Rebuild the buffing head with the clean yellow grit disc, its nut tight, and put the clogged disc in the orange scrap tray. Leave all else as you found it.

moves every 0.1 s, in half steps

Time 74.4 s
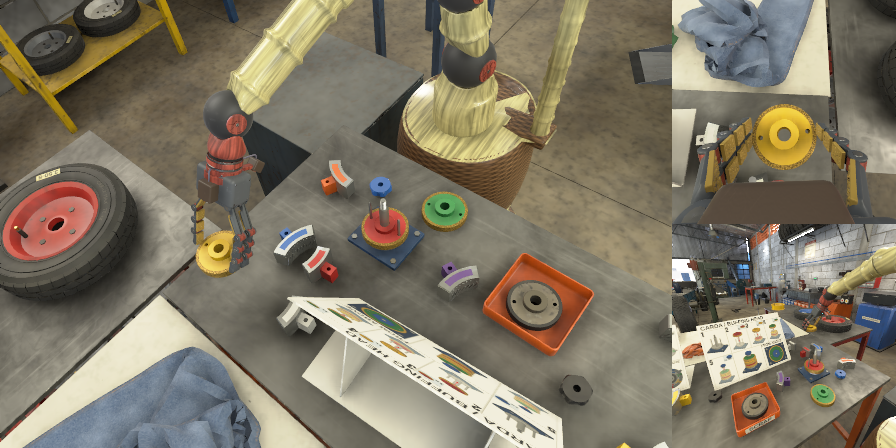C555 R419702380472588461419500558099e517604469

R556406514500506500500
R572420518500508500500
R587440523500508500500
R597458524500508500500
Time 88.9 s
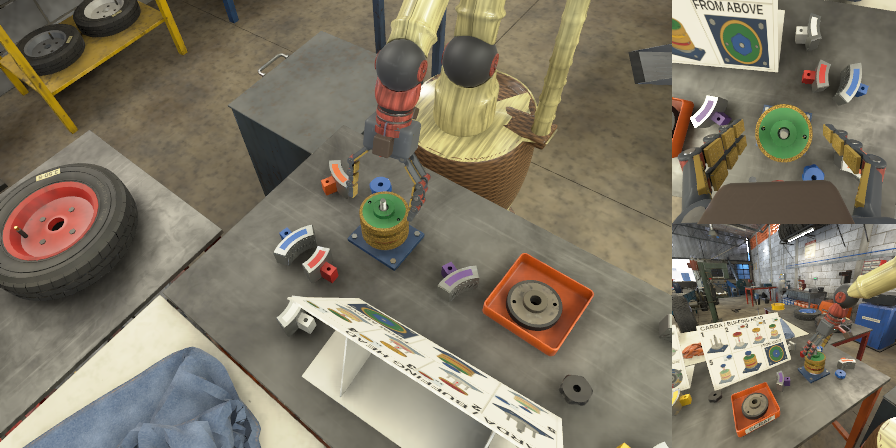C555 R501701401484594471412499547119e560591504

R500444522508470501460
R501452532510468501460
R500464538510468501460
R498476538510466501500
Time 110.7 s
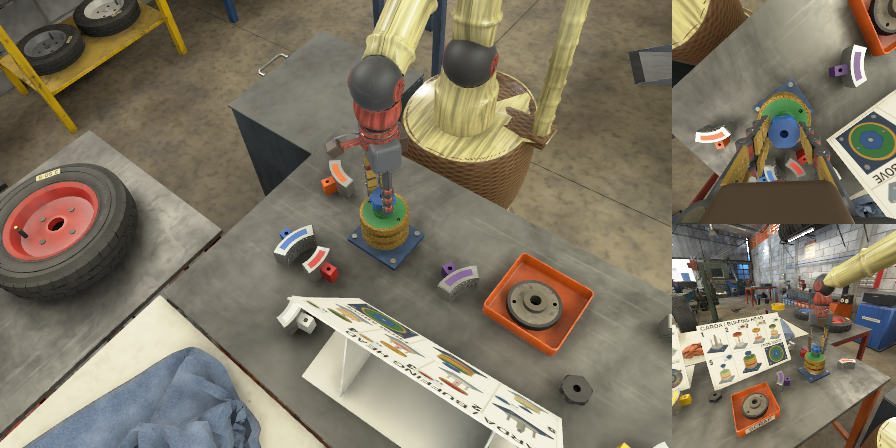C555 R501697401500600500526500404044e550591487

R500498504500530500500
R500498504500562500500
R500498504498588498500
R500498504498602498500
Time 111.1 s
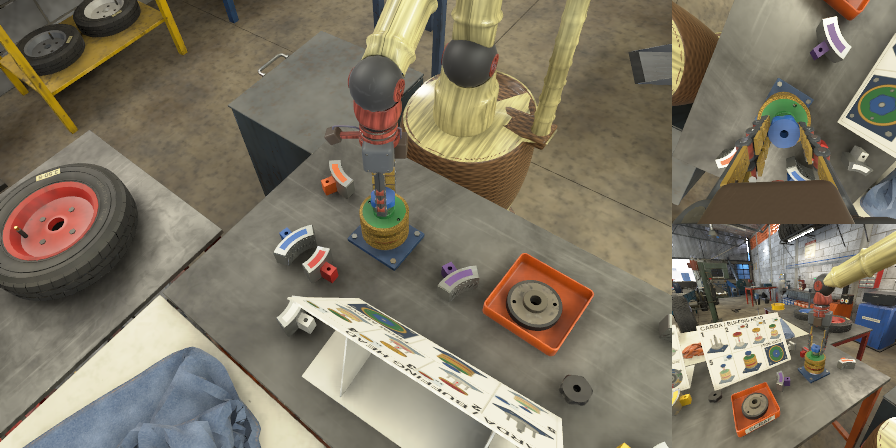C555 R501697401500600500477500403043e550591487

R500498504498608498500
R500498504500608500500
R500498504500608500500
R500498504498610498500
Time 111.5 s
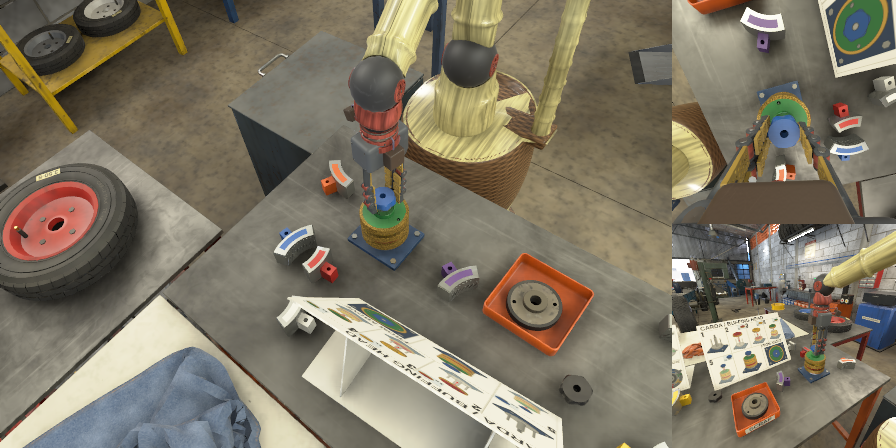C555 R501697402500600500414500449043e550591487

R500498504498610498500
R500498504498608498500
R500498502500608498500
R500498502498610498500
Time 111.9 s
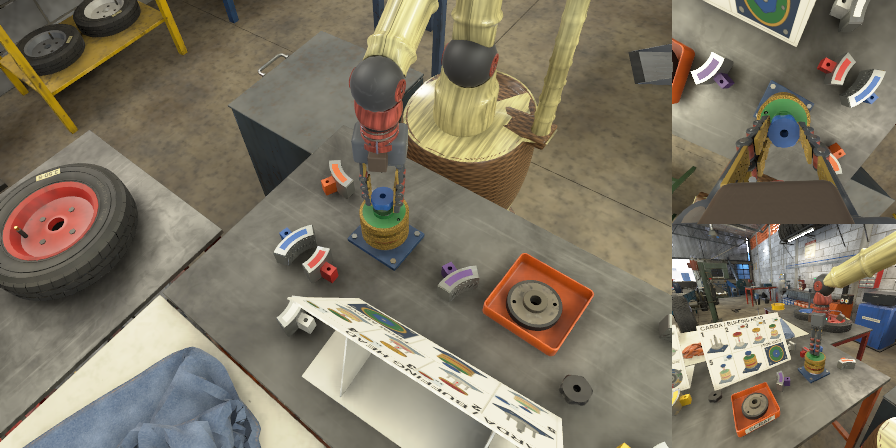C555 R501697402499600500404499527043e550591487

R500498504498610498500
R500498504498610498500
R500498504498608498500
R498498504496608498500
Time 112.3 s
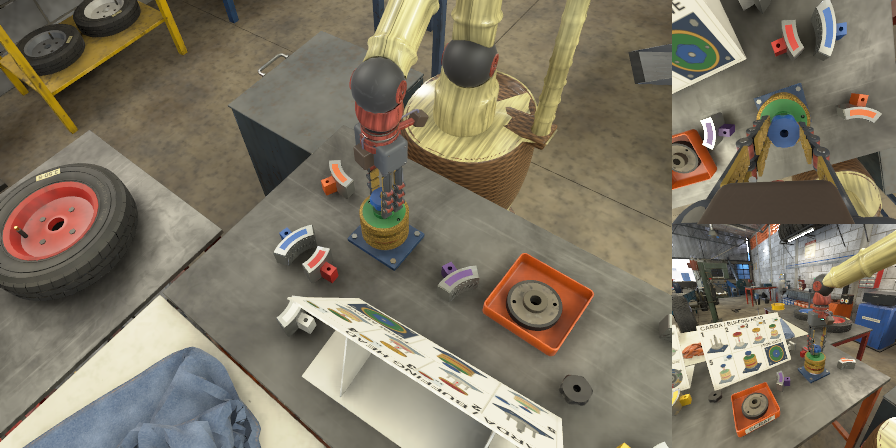C555 R501697401499600501453499588043e550591487

R498498504496610498500
R498498504496610498500
R500498504496610498500
R500498504496610500500
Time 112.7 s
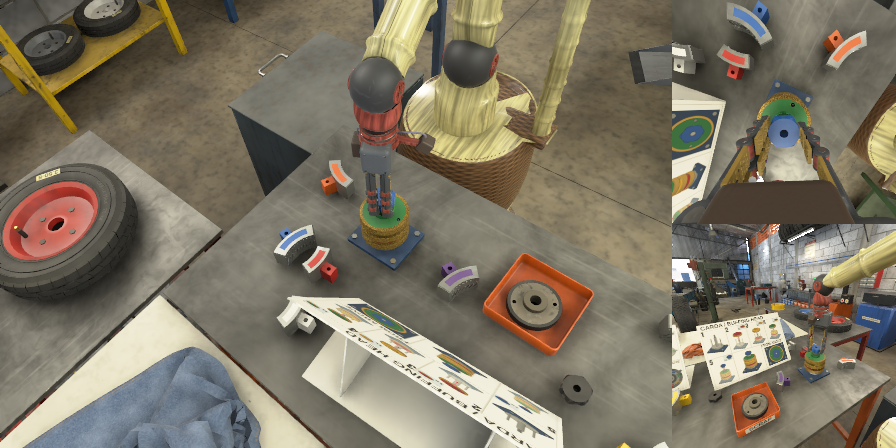C555 R501697401500600501533499595042e550591487

R500498504498608500500
R500498504498608500500
R501498506498610500500
R501498506498610500500
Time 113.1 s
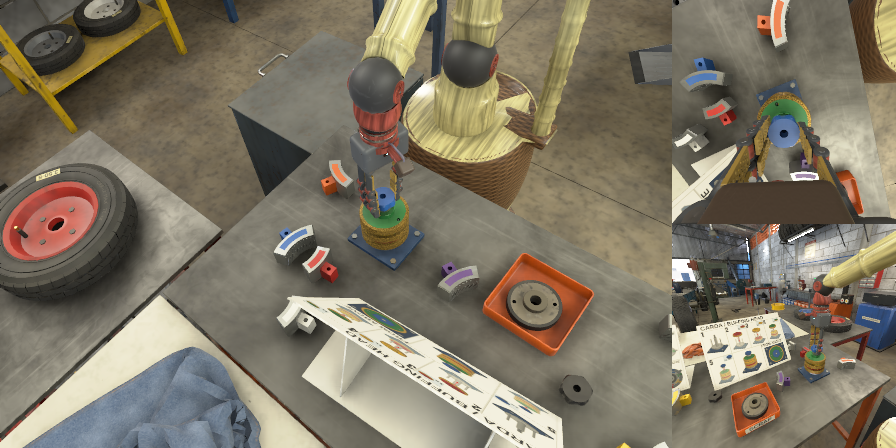C555 R501697401500600501586500551042e550591487

R501498506498610500500
R501498506498604500515
R501498506498574500500
R501498506500542500500
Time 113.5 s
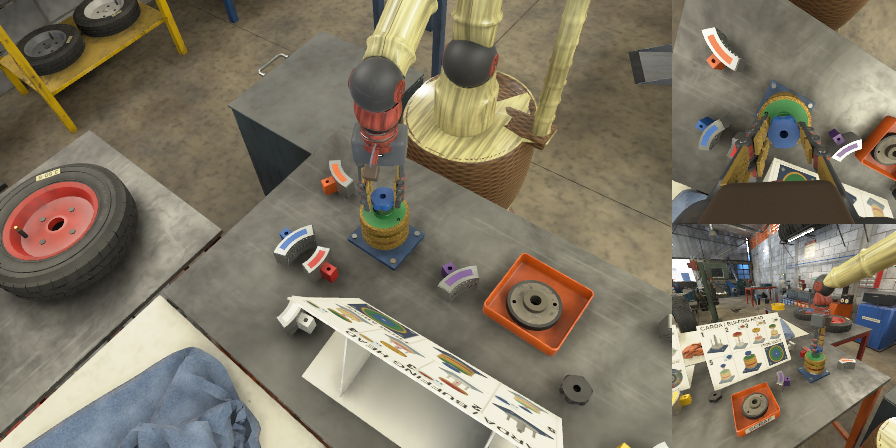C555 R501698402500600500598500479046e550591487

R500496504500518500500
R500496500498506500500
hold
hold
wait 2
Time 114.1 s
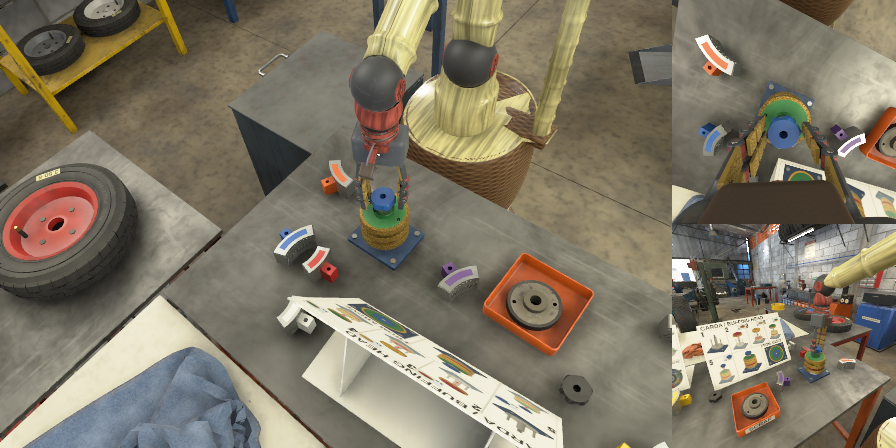C555 R501698402500600500597500474058e550591488

R498496502500470500500
R498496502502438500500
R500498504502412500500
R500498504500398500500
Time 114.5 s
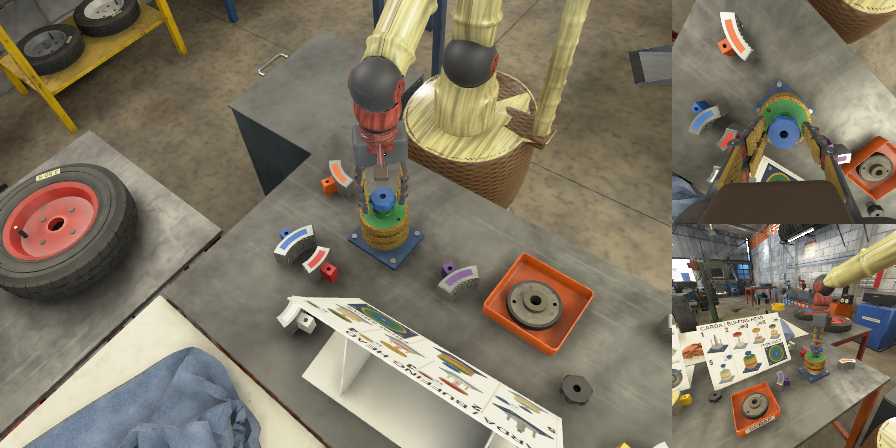C555 R501697402500600500600500504058e550591487

R500496504500392502500
R500496502500392502500
R500498502500392500500
R498498502500392500500
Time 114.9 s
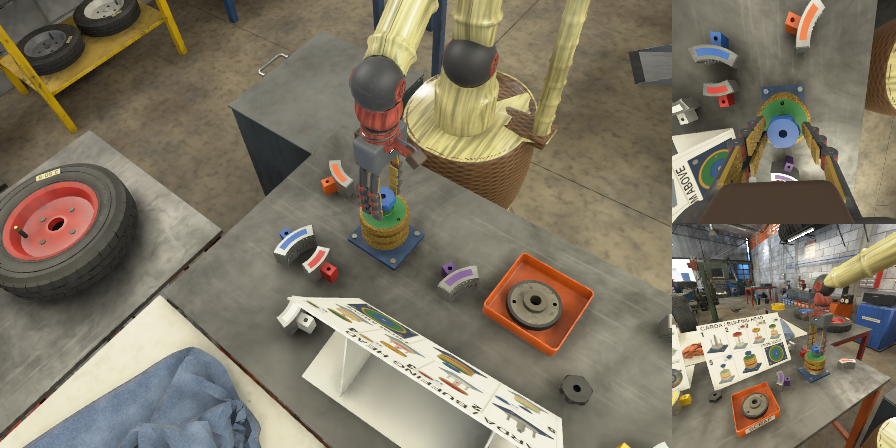C555 R501698402500600500559500581058e550591487

R498496502500392502500
R500496504500392502500
R500496504502390502500
R500498502502390502500
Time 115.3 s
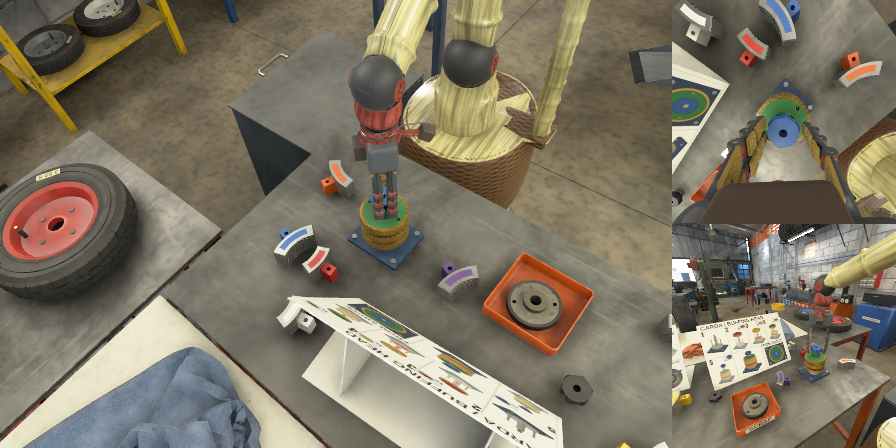C555 R501697402500600500482500598058e550591488

R500498502502392500500
R498498502500392500500
R498496502500392500500
R500496504500392502500
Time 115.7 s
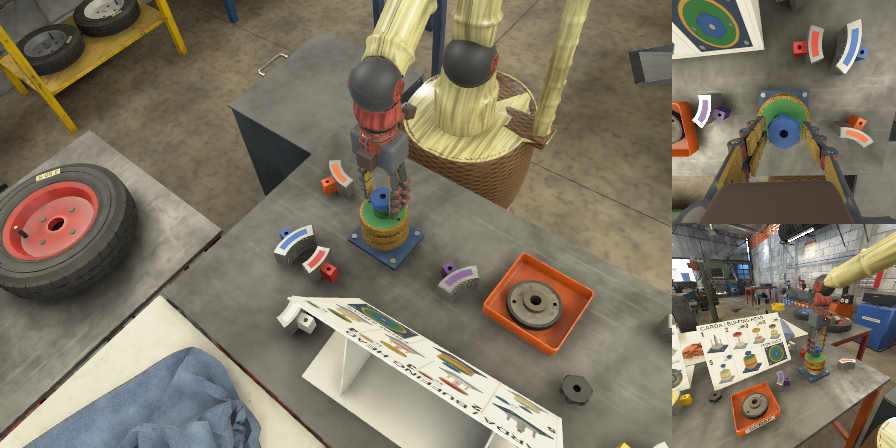C555 R501698402500600500416500555058e550591487

R500496504500392502500
R500496502500390502500
R498498502500390502500
R500498502502392502500
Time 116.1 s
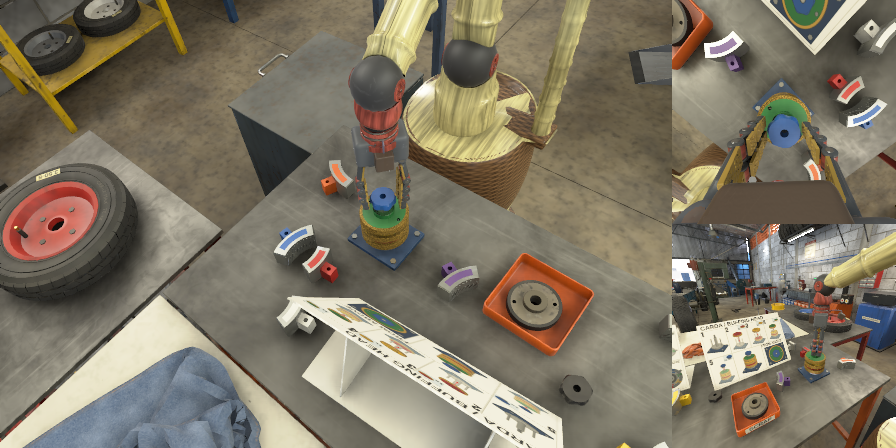C555 R501698402500600500403500477058e550591487

R500498504502392500500
R500496502500392500500
R498496502500392502500
R500496504500392502500
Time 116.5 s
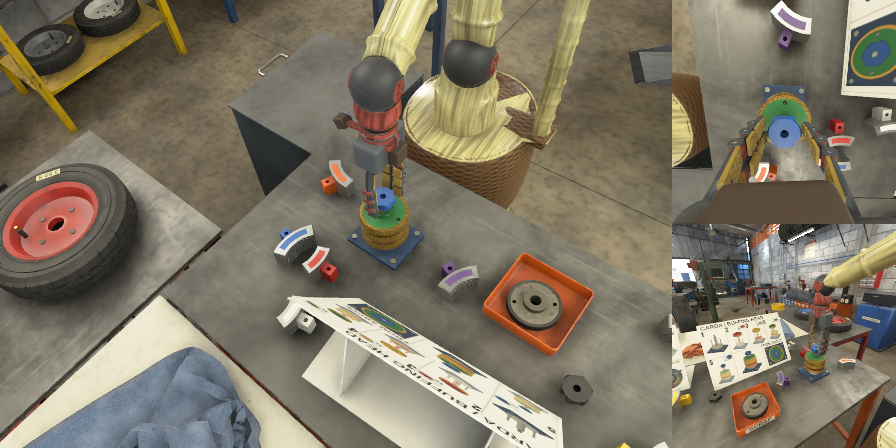C555 R501698402500600500441500419058e550591487

R500498504500390500500
R498498502500396500477
R498496502500426502500
R500496502500458502500
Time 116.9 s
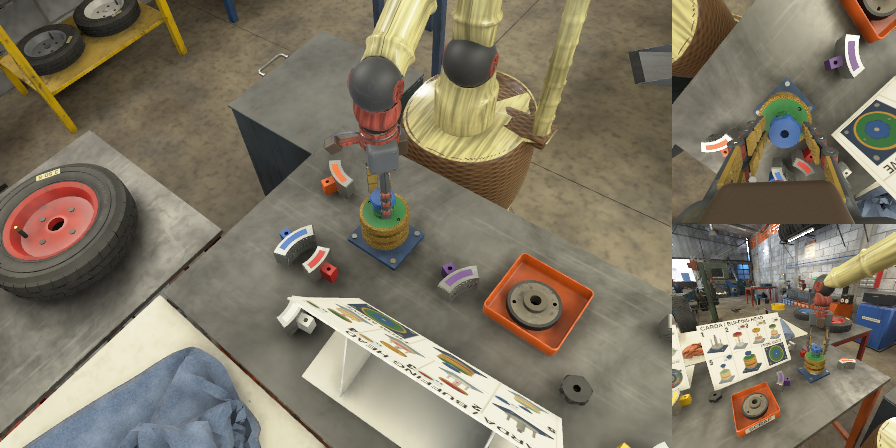C555 R501698402500600500518500402057e550591487

R502496504500482500500
hold
R498498504
hold
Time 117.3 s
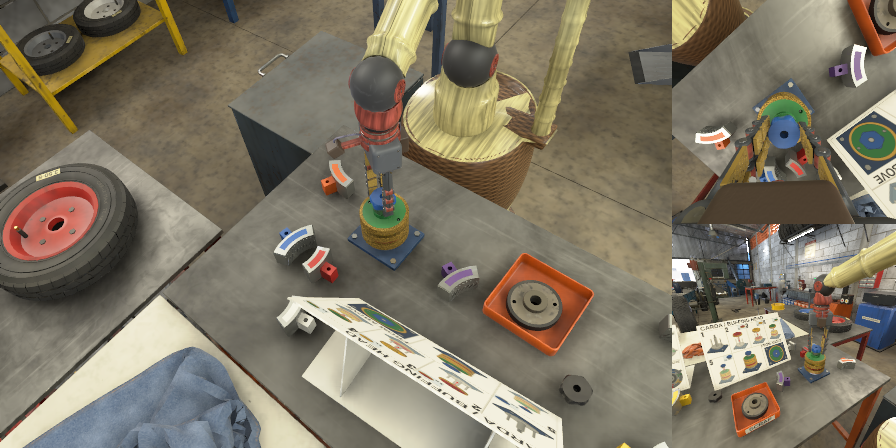C555 R501697402500600500526500403044e550591487

hold
hold
R498498504500530500500
R498498504500562500500
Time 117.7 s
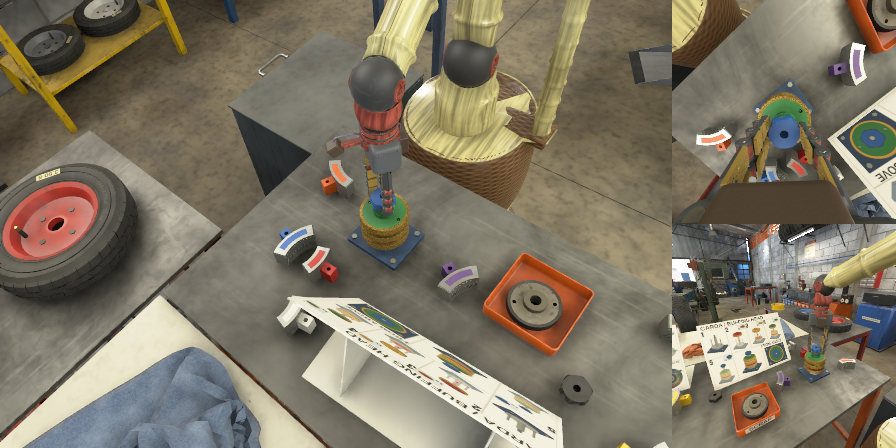C555 R501697402500600500518500402044e550591487

R498498504498588498500
R498498504498602498500
R498498504498610498500
R498498504500610500500
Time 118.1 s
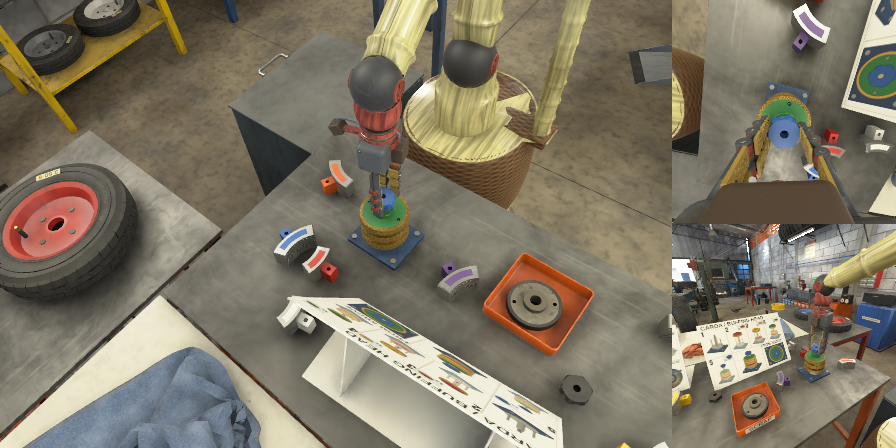C555 R501698401500600500459500409044e550591487

R498498504500610500500
R498498504500610498500
R499498506498612498500
R499498506498612498500
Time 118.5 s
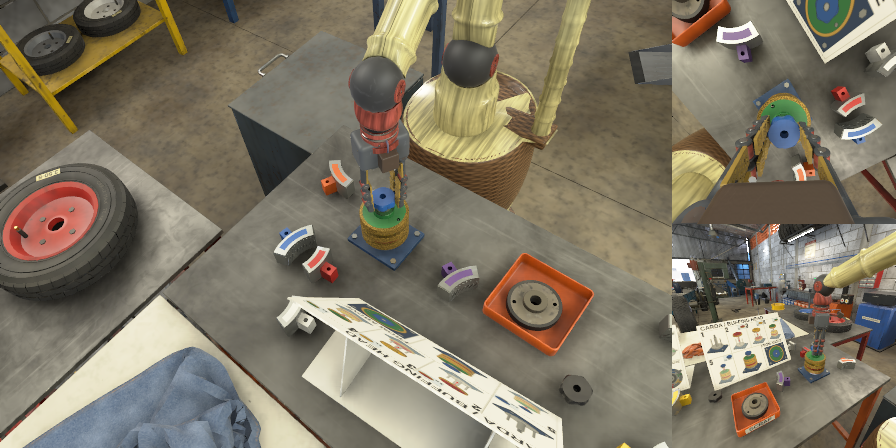C555 R501698401500600499403499477044e550591488

R501498506500610498500
R501498506500610498500
R501498506500610498500
R501498506498610496500
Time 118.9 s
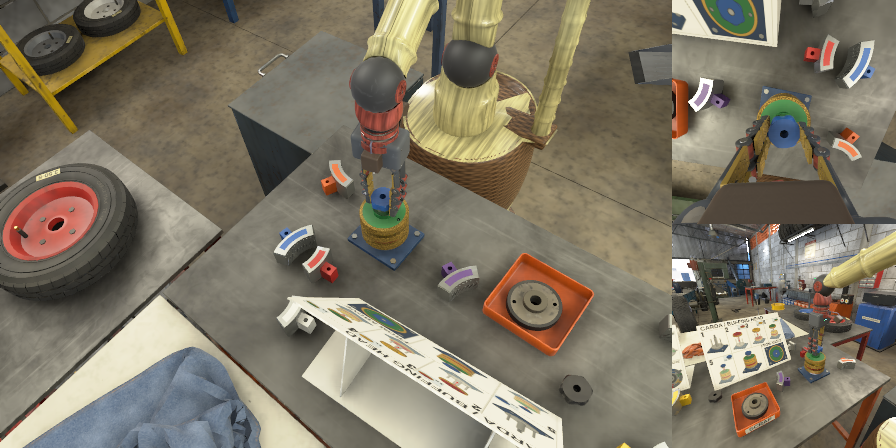C555 R501698401499600500416499554043e550591487

R501498506498612498500
R500498504498612498500
R500498504498610498500
R500498504498610498500
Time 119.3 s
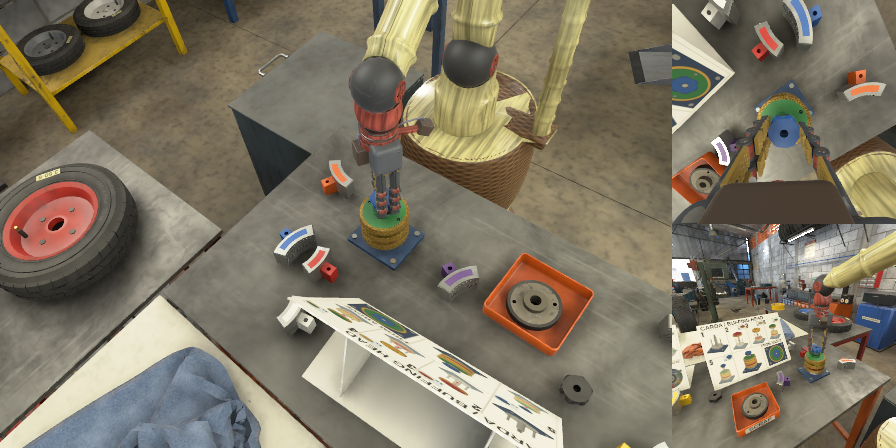C555 R501698401500600500481500598043e550591487

R500498504498612498500
R500498504498612498500
R500498504498610498500
R500498504498610500500
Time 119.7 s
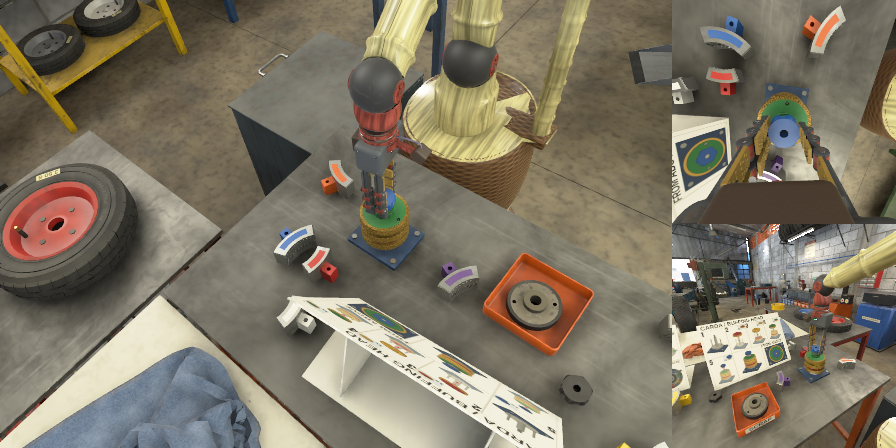C555 R501698401500600500559500581043e550591487

R500498504498610500500
R500498504498612500500
R500498504498612498500
R500498504498604498515
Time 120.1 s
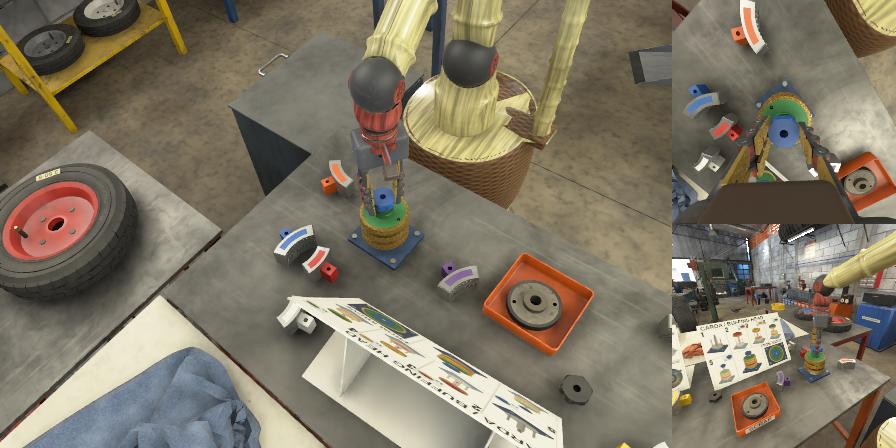C555 R501698401500600500597500523043e550591487

R500498504498576498500
R500498504500544498500
R500498504500520498500
hold
